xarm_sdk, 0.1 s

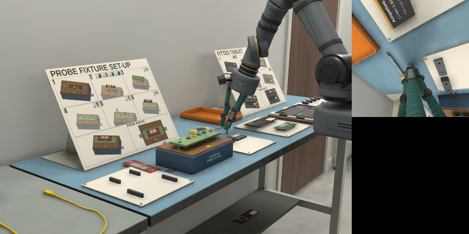R 485 115 35, 33 8 -94, -91 -24 -34, 15. Base. Camera -336 1474 429, 59 -77 -23, -79 -61 1
arm.set_servo_cartesian([485.1, 114.7, 35.1, -160.2, -0.1, -75.3])
arm.set_gripper_position(98)
base.move(0.0, 0.0, 0.0)

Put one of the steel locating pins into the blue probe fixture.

arm.set_servo_cartesian([485.9, 115.3, 38.1, -160.2, 0.0, -75.3])
arm.set_gripper_position(73)
